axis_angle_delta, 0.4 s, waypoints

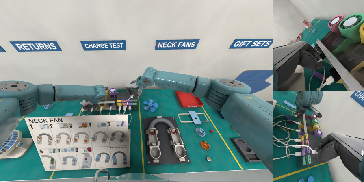R 541 28 148, 0 0 -100, 62 78 0, 11, tips 16 31 125, 22 58 125, 5 56 125. L 499 317 50, 1 4 -100, -4 -100 -4, 7, tips 15 -36 124, 20 -58 125, 3 -58 125. Base. Head 0 46. Camera 134 0 608, 70 0 -72, 0 -100 0

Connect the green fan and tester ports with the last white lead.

right position: 0.0 0.0 0.0; gripper: 0.0; thumb: 0.2 2.2 -0.7; index: -0.1 -1.2 -0.5; middle: 0.0 -1.0 -0.5
left position: 0.3 0.0 0.1; rotation: -0.32 -0.94 -0.14 0.1; gripper: 0.0; thumb: 0.4 -2.4 -1.0; index: -0.1 1.5 -0.6; middle: 0.1 0.9 -0.4
base: 0.0 0.0 0.0
head: 0.0 -0.1
